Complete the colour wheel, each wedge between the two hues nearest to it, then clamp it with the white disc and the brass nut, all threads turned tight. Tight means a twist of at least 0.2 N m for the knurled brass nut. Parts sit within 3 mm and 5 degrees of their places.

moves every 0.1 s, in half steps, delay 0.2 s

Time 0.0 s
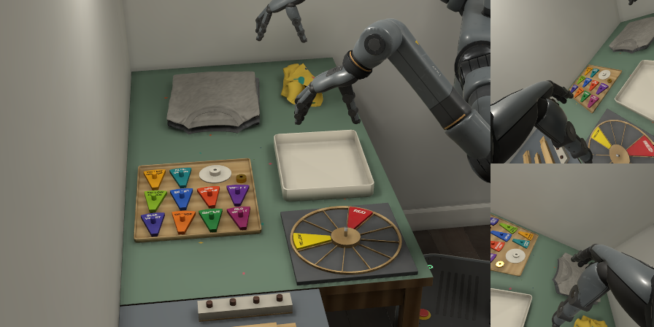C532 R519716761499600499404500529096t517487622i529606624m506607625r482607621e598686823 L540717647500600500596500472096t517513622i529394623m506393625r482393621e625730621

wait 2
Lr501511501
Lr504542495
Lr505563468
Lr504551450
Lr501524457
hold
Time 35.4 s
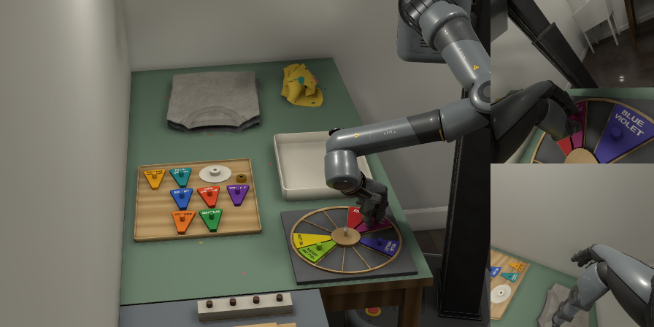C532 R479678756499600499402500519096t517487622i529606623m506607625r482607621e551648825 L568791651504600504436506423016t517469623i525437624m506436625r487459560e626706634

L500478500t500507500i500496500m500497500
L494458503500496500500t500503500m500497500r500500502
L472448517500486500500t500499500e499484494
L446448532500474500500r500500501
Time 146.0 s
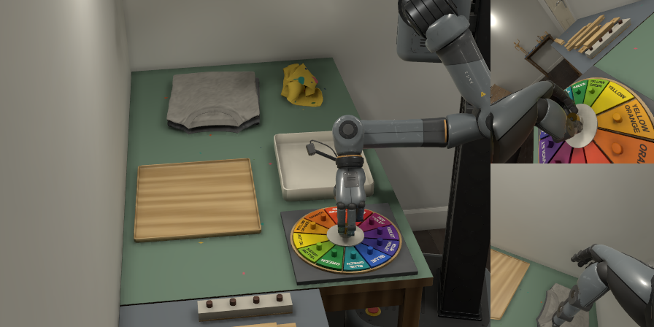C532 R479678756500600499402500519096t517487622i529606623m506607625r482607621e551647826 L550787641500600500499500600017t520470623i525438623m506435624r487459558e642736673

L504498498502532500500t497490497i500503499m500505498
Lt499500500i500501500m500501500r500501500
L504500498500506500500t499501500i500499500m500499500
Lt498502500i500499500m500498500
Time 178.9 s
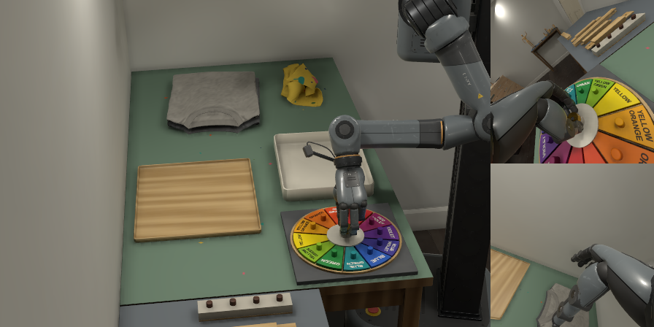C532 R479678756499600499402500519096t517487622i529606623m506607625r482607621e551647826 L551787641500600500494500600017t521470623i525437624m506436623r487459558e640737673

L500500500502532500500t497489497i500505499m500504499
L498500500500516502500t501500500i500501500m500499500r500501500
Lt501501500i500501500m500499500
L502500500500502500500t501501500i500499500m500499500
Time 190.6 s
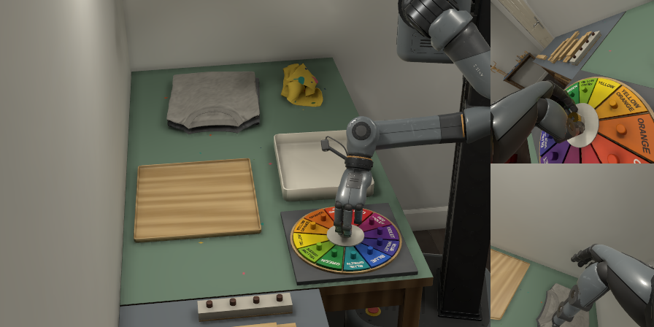C532 R479678756500600499402500519096t517487622i529606623m506607625r482607621e551648825 L551787641501600500528500596021t523473623i525435624m506435624r487459558e648728667

Lt498506500i501493501m500492500r500500503
Lt496505500i501491501m500493500r500500505
Lt495504500i500495501r500501506
Lr500500505
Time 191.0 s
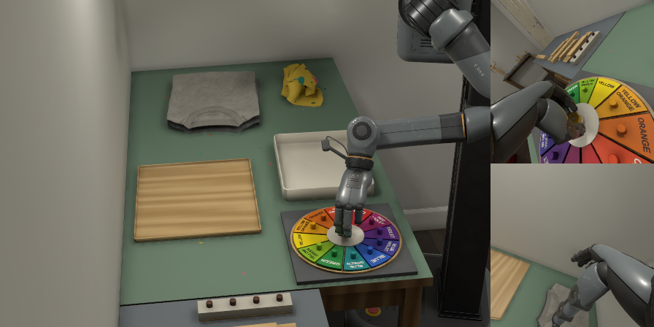C532 R479678756499600499402500519096t517487622i529606623m506607625r482607621e551648825 L551787641500600500528500596031t522477623i526430624m506430624r487460560e648727667

L500500500500490502500t498501500
L500500500500468502500e478530516
L498500498500446500500t499500500r500500501
L498500498500430498500
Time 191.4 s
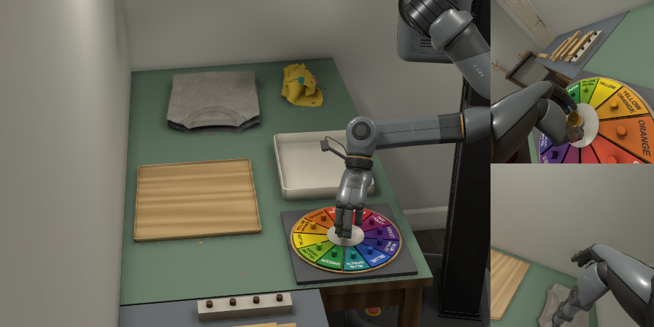C532 R479678756499600499402500519096t517487622i529606623m506607625r482607621e551648825 L551787641500600500526500597036t518480623i526427625m506427624r487460566e648728668

L498500498500426498500
L498500500500436500500e433548536
L500498500498456500500
L502500500500480498500
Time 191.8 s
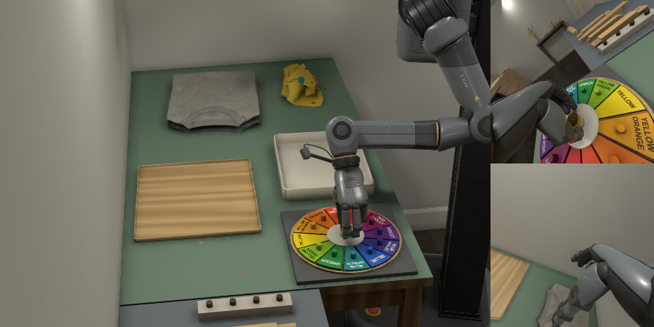C532 R479678756499600499402500519096t517487622i529606623m506607625r482607621e551648825 L550787640500600500474500597036t517480623i526427625m506427624r487460567e636741676

L502500500500494498500
hold
L500500500
Lt500495500i499506500m500505500
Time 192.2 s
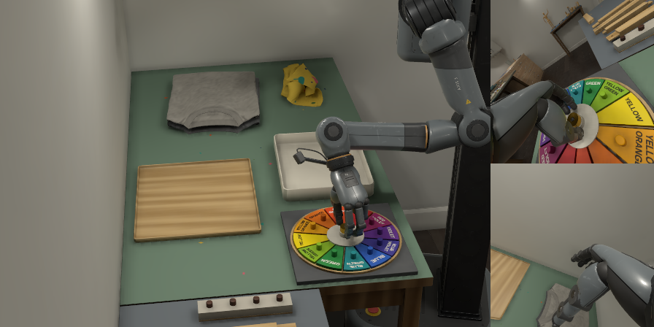C532 R479678756499600499402500519096t517487622i529606623m506607625r482607621e551647826 L551787640500600500460500592036t517480623i526427625m506427624r487460567e630745679

Lt500489500m500511500
Li499506499m500507500
Lt500500501i499506500m500505500
Lt500495499i500504499m500502499
Lt502482494i499509497m500508496r500500498
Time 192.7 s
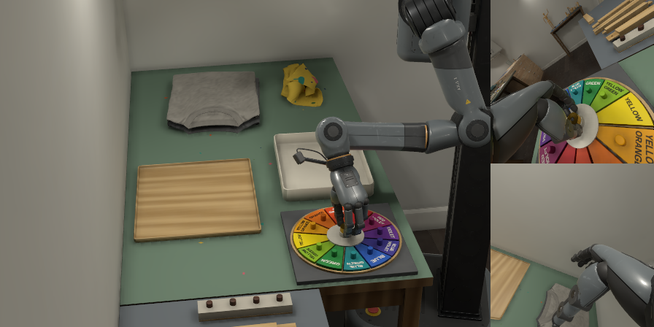C532 R479678756499600499402500519096t517487622i529606623m506607625r482607621e551647826 L551787640500600500460500592023t517474624i525433625m506434625r487460567e630745679

Lt503470489i499513495m500513494r500500497
Lt503474490i499511496m500512495
L500498498500508500500t502474491i499511497m500513495r500500497
L500498498500522500500r500500497
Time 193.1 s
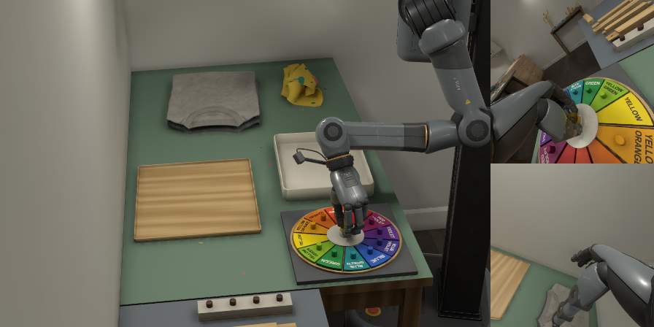C532 R479678756499600499402500519096t517487622i529606623m506607625r482607621e551647826 L550787640500600500460500592019t517472623i525437624m506436624r487460565e630745679

L500498498500536502500t502476491r500500497
L502498500500548502500t502477492i499509497m500511496r500500497e552460468
L502498500500556500500t500479493i499507497m500509496r500500497
L500498500500560500500t498481494i499507498m500508497
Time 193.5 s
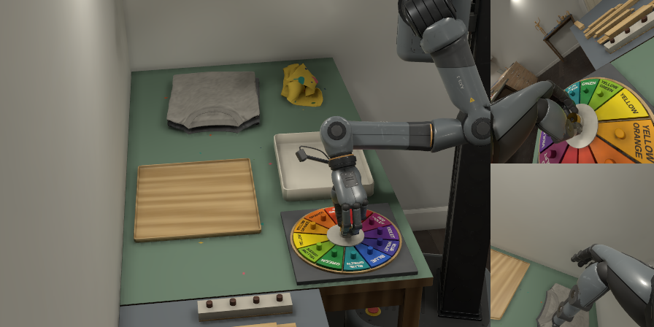C532 R479678756500600499402500519096t517487622i529606623m506607625r482607621e551647826 L550787640500600500470500596018t518472623i525438624m506436624r487460562e634742677

L502498500500556500500t495482494r500499498
L502498502500548502500t494483494m500507497
L502500502500534502500t497491498i500504499m500504499
L502500500t501500500i500501500m500501500r500501501
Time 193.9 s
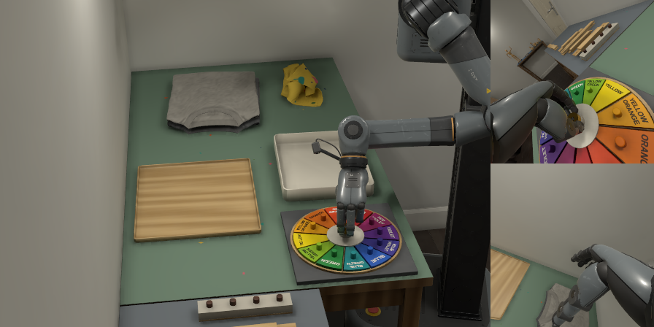C532 R479678756500600499402500519096t517487622i529606623m506607625r482607621e551647826 L550787640500600500509500600018t522472623i525437624m506437624r487460558e645732669

Lt501502500i500499499m500500499
Li500499500m500499500
Lt500502500i500498500m500498500
Lt500503500i500497500m500497500
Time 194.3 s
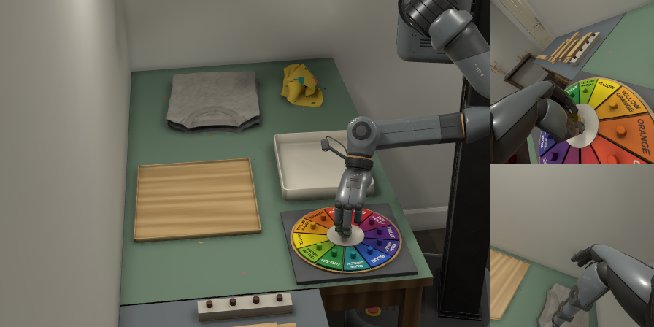C532 R479678756500600499402500519096t517487622i529606623m506607625r482607621e551647826 L551787641500600499528501596020t522473623i525436624m506436624r487460558e648728667

Lt498507500i501492500m500492500r500500503
Lt496505500i501492500r500500505
Lr500500506
Lt497501500i500498500r500500505
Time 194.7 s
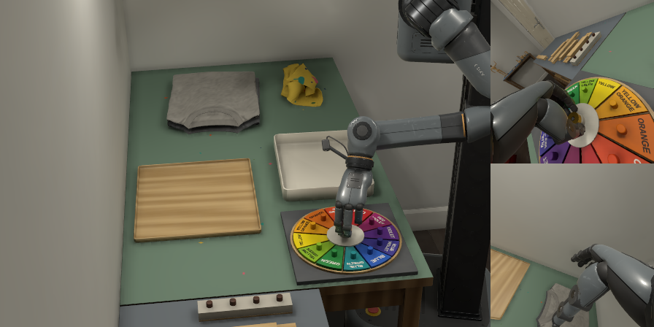C532 R479678756499600499402500519096t517487622i529606623m506607625r482607621e551647825 L551787641500600500528501596028t522476623i525432624m506431624r487460559e648727667

L500500500500490500500e490508499
L498500498500468500500e475530511
L498500498500446500500t499500500
L498498498500428500500
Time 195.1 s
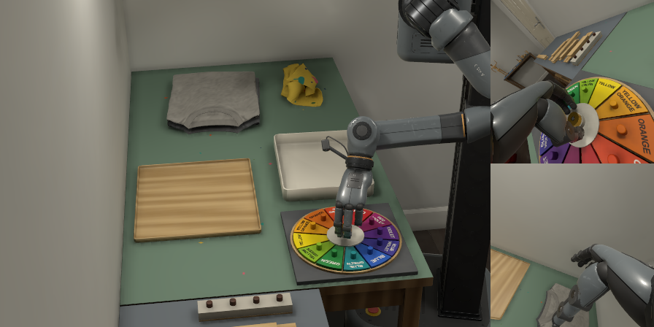C532 R479678756499600499402500519096t517487622i529606623m506607625r482607621e551648825 L551787641500600500526500597037t518480623i526427624m506427624r487460566e648728667

L498500498500426498500e429564542
L498500500500436498500r500500501
L500500500500456498500
hold
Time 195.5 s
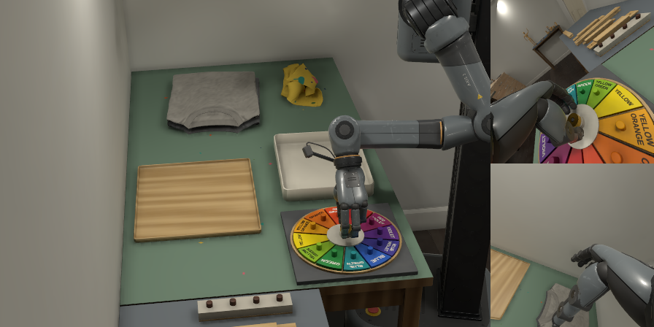C532 R479678756499600499402500519096t517487622i529606623m506607625r482607621e551647825 L550787640499600500479500598037t517480623i526427624m506427624r487460566e636741675

hold
L502498500500500500500
L500498500
Lt500495500i500505500m500505500
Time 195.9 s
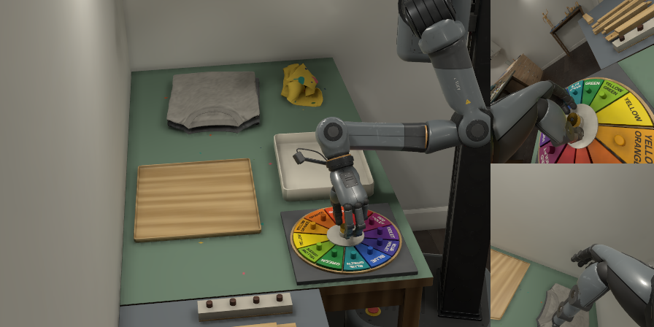C532 R479678756499600499402500519096t517487622i529606623m506607625r482607621e551647826 L550787640500600500461500592037t517480623i526427624m506427624r487460567e630745679

Lt500489500i499510500m500511500
Lt500496500i500501500m500502500r500500499
Lt501485497i500506499m500506498r500500498
Lt503474491i499510497m500510495r500500497
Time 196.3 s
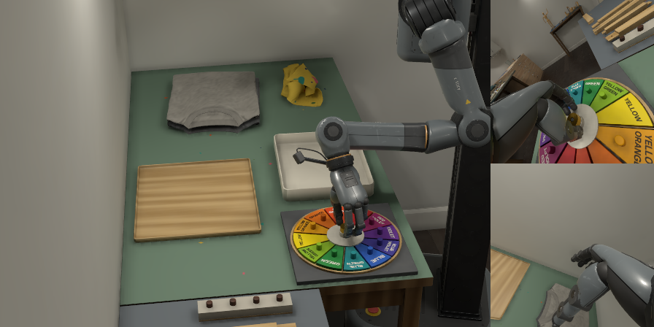C532 R479678756499600499402500519096t517487622i529606623m506607625r482607621e551648826 L550787640500600500460500592027t517475623i526431624m506431625r487460567e630745679

Lt504467486i499516495m500515494r500500497
Li499512496r500500497
Lt503468487i499513496m500517494r500500497
L504498497498508500500t503469487m500517493r500500497
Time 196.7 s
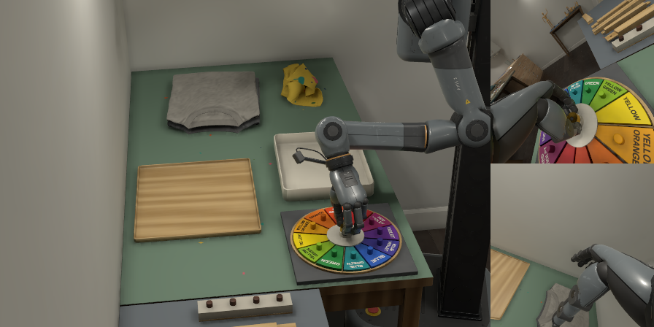C532 R479678756500600499402500519096t517487622i529606623m506607625r482607621e551648826 L550787641500600500461500592018t517470623i525437623m506434624r487460564e629745679

L504498497498522500500t503470488i499512497r500500497
L504500498500536500500t503473489i499509497m500514494r500500497
L504500498500548500500t502475491i499508497m500512495e550460468
L504500498500556500500t500478492i500506497m500510496r500499498
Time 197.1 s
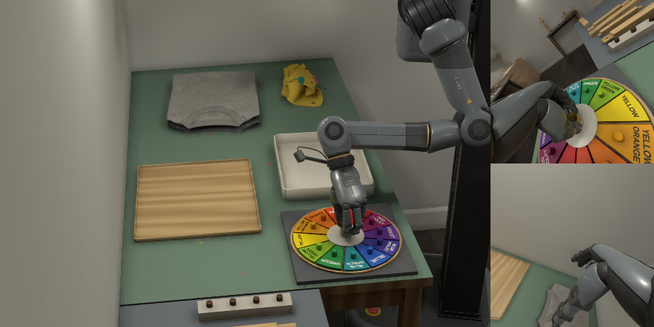C532 R479678756500600499402500519096t517487622i529606623m506607625r482607621e551647826 L550787641500600500468500595017t518470623i525438624m506435624r487460560e632743677

L502500498500560500500t497480493i500506498m500509497
L502500498500556500500t495481493m500508497r500499499
L504498500500546500500t493480493r500499499
L508500499500532500500t496491497i500502499m500505498e531462477
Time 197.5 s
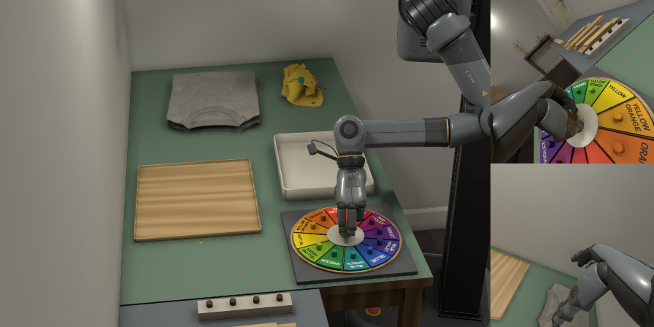C532 R479678756499600499402500519096t517487622i529606623m506607625r482607621e551647826 L550787641500600500505500600017t523470623i525437623m506436624r487459558e642734671

Lt500502500i500498500m500501499r500501500e518476486
Lt500503500i500497500m500500499r500501501
Lt499503500i500497500m500499499
Lt499502500i500497500m500498500
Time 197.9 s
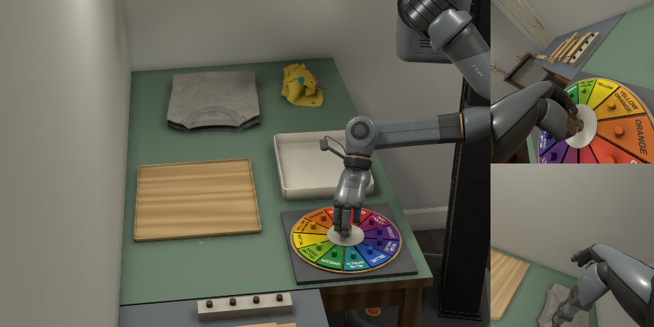C532 R479678756500600499402500519096t517487622i529606623m506607625r482607621e551648826 L550787641500600500528500596016t524469623i525438623m506434624r487458557e648728666

Lt499502500i500497500m500497500
Lt497507501i501492501m500495501r500500503
Lt494508501m500495501r500501506
L498500502i500496501
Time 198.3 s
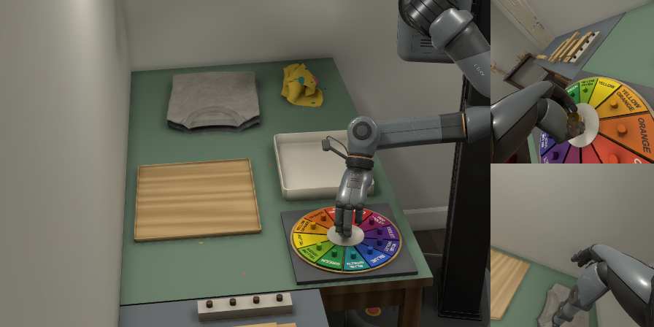C532 R479678756499600499402500519096t517487622i529606623m506607625r482607621e551647825 L551787641500600500528500596024t524473623i525433623m506432623r487459558e648727666

Lt496502500r500500505
L500500500500490500500m500499500r500500503
L500498498500468500500r500500503
L498498498500446500500
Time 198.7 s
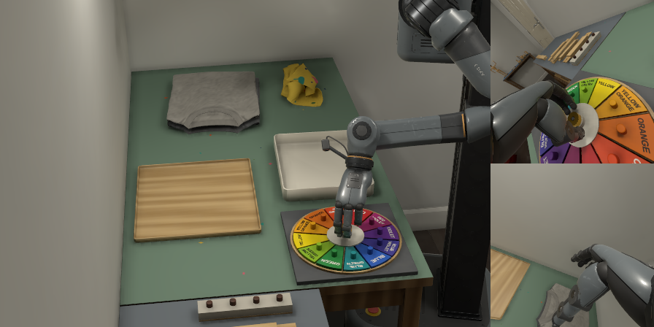C532 R479678756499600499402500519096t517487622i529606623m506607625r482607621e551647825 L551787641500600500528500596037t518480624i526427624m506428624r487460564e648727666

L498500498500430500500e437566541
L500500498500426500500
L500500498500434500500
L500500500500454498500
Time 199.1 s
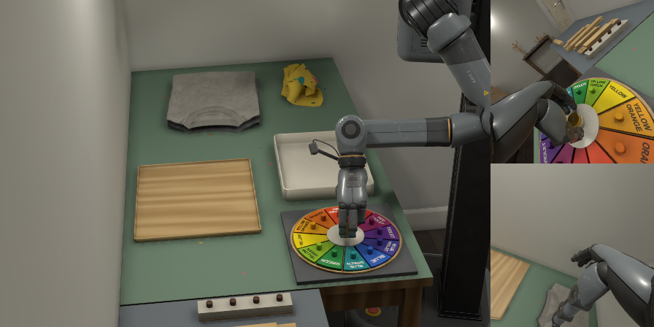C532 R479678756499600499402500519096t517487622i529606623m506607625r482607621e551647825 L551787640500600500494500600036t517480624i526427624m506427624r487460567e640737673

hold
hold
hold
Lt500494500i500505500m500505500
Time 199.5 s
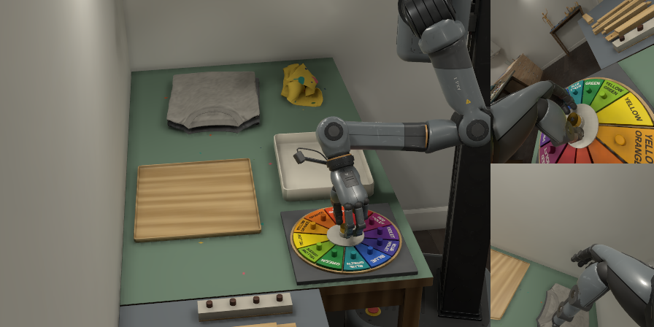C532 R479678756499600499402500519096t517487622i529606623m506607625r482607621e551647826 L551787640500600500460500592036t517480624i526427624m506427624r487460567e630745679

Lt500489500i499510500m500511500
Lt500492498i500503499m500503499r500500499
Lt500501500i500501500m500501500r500499500
Li500503500m500500501
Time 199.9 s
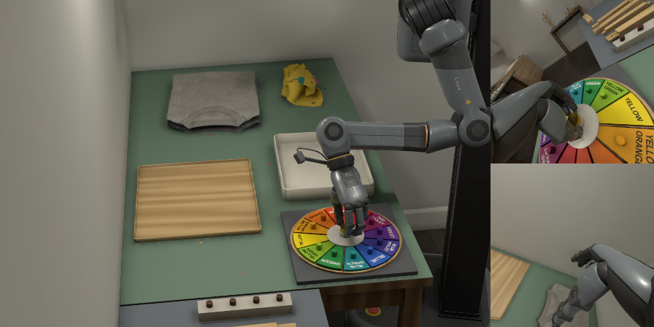C532 R479678756499600499402500519096t517487622i529606623m506607625r482607621e551647826 L551787640500600500461500592027t517475624i525432625m506432624r487460567e630745679

Lt501489498i500505500m500506499r500500499
Lt502474492i499511497m500512495r500500497
Lt504464486i499515494m500516492
L500500500500506500500t503468487i499514495m500515494r500500497
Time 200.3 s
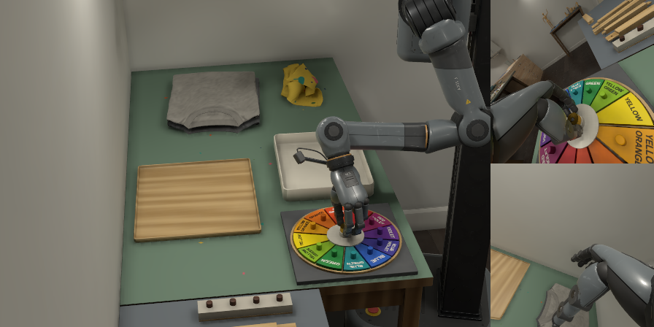C532 R479678756499600499402500519096t517487622i529606623m506607625r482607621e551648826 L551787640500600500461500592025t517475623i525435624m506433625r487459567e630745679

L502500498500520500500t503469488m500515494r500500497e524484483
L502498500500536500500t503471489
L502500500500550500500t502473490i499511496m500514494r500500497
L502500500500558502500t500476491i499510497m500512495
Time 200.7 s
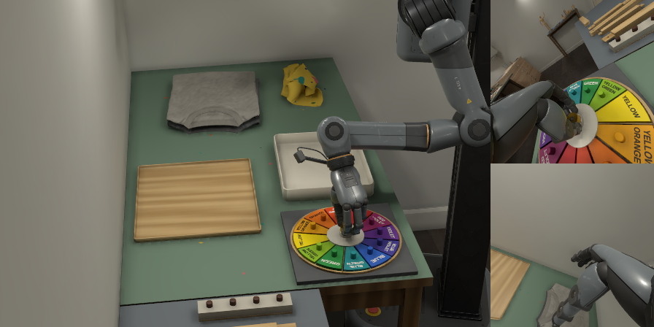C532 R479678756500600499402500519096t517487622i529606623m506607625r482607621e551648826 L550787640500600500467500594018t517471623i525438624m506436624r487459562e632743678

L502500500500560502500t498478492i499509497m500510496r500500497e559442461
L502500500500554500500t496480493
L502500500500546500500t494481494i499508498m500509497r500499498
L502500500500534500500t497490498i500505499m500504499r500499500
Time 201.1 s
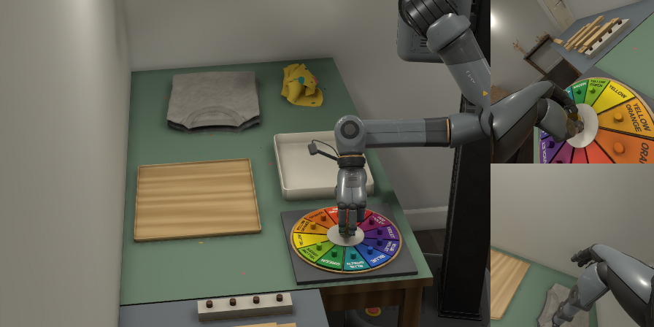C532 R479678756500600499402500519096t517487622i529606623m506607625r482607621e551648825 L550787641500600500505500600017t522471623i525437624m506437624r487459559e643734671

Lt501499500i500501500m500499500r500500501
L500500500500506500500t501500500i500500499
Lt500501500i500499500m500499500
Lt500502500i500498500m500498500
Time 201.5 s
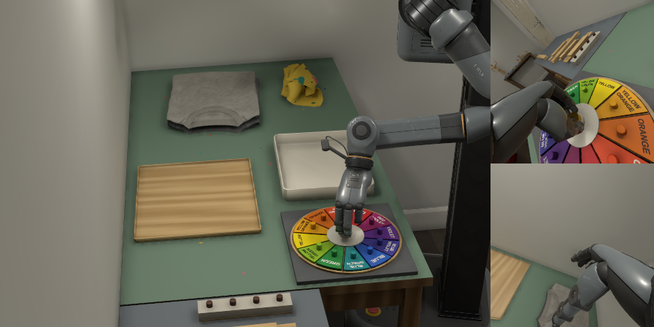C532 R479678756499600499402500519096t517487622i529606623m506607625r482607621e551647825 L551787641500600500528500596019t522472624i525436624m506436624r487459558e648728667

Lt500502500i500498500m500497500
Lt497507500i501492500m500492500r500501503
Lt496506500r500501505
Lt495504500i500495500r500500506
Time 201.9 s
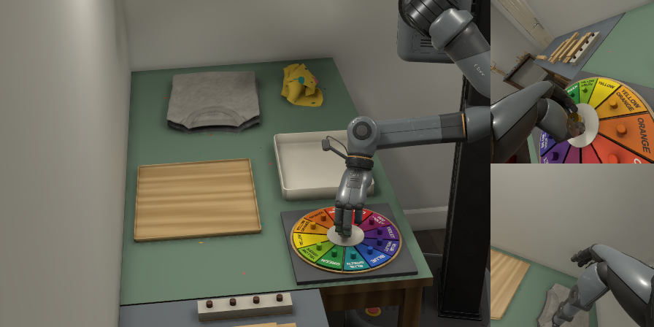C532 R479678756499600499402500519096t517487622i529606623m506607625r482607621e551647825 L551787641500600500529500596024t523474624i525434624m506433624r487459559e648727667

Lm500499500
L500500500500488500500r500500503
L500500500500468500500
L500500498500446500500r500500501e456552529
